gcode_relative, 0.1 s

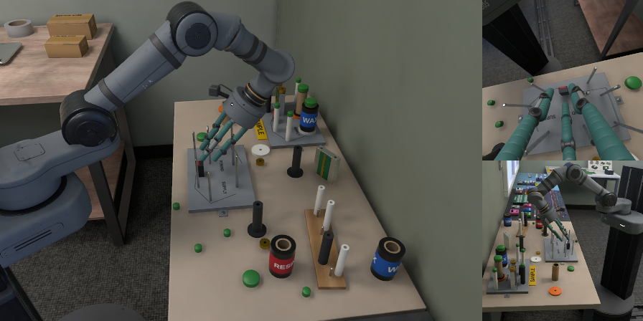R 490 -50 92, -49 33 -80, 16 94 29, 38. Base. Camera 11 -723 718, 52 58 -62, 75 -66 0

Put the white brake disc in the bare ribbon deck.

G91 G1 X4.3 Y0.0 Z20.0 A-0.7 B-0.7 C-0.5 S38.3
